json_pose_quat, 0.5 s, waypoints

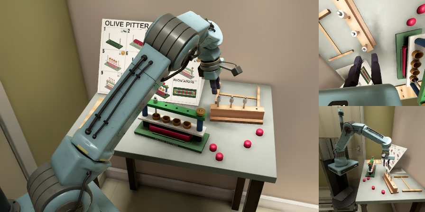R 663 67 135, 8 -21 -97, -92 -40 1, 24. Base. Camera -27 -457 736, 50 60 -62, 75 -66 -3
{"arm": {"position": [0.663, 0.067, 0.135], "rotation": [0.065, 0.831, -0.544, 0.093], "gripper": 0.024}, "base": [0.000, 0.000, 0.000]}

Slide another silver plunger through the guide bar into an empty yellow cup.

{"arm": {"position": [0.677, 0.061, 0.128], "rotation": [0.070, 0.829, -0.544, 0.108]}}
